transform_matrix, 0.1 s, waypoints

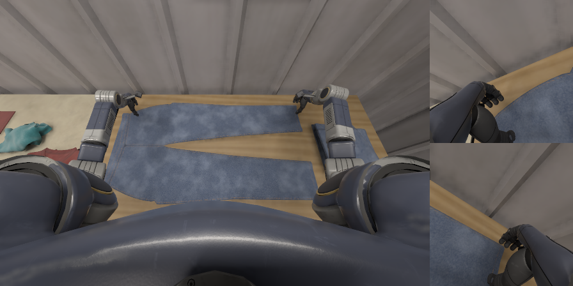R 594 -445 905, -1 1 -100, 99 -11 -1, 62, tips 15 9 125, 21 86 126, 4 85 125, -12 86 122, -28 88 110. L 589 438 887, 0 0 -100, -94 -34 0, 62, tips 15 -9 124, 21 -86 126, 4 -85 125, -12 -86 122, -28 -88 110. Base. Head 0 66. Camera 94 0 1536, 41 0 -91, 0 -100 0
right matrix: 0.109 0.994 -0.010 0.594 0.994 -0.109 0.007 -0.445 0.006 -0.010 -1.000 0.905; gripper: 0.062; thumb: 0.015 0.009 0.125; index: 0.021 0.086 0.126; middle: 0.004 0.085 0.125; ring: -0.012 0.086 0.122; little: -0.028 0.088 0.110
left matrix: 0.337 -0.941 0.002 0.589 -0.941 -0.337 -0.003 0.438 0.003 -0.001 -1.000 0.887; gripper: 0.062; thumb: 0.015 -0.009 0.124; index: 0.021 -0.086 0.126; middle: 0.004 -0.085 0.125; ring: -0.012 -0.086 0.122; little: -0.028 -0.088 0.110
base: 0.000 0.000 0.000
head: 0.001 1.150

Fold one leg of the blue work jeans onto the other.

right matrix: 0.118 0.993 -0.002 0.615 0.993 -0.118 0.000 -0.442 0.000 -0.002 -1.000 0.877; thumb: 0.015 0.008 0.125; little: -0.028 0.089 0.109
left matrix: 0.346 -0.938 -0.002 0.593 -0.938 -0.346 -0.002 0.440 0.001 0.002 -1.000 0.875; thumb: 0.015 -0.008 0.124; little: -0.028 -0.088 0.109
base: 0.001 0.000 0.000
head: -0.006 1.137
